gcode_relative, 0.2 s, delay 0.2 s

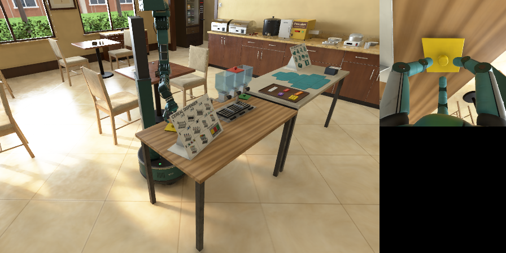R 16 -409 810, 1 1 -100, -45 89 0, 49, tips 0 -32 152, 29 17 152, -29 16 153. Base. Camera -320 -1831 1613, 27 82 -51, 95 -32 -2

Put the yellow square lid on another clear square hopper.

G91 G1 X-0.5 Y-0.7 Z-1.3 A0.0 B0.0 C0.0 S49.2
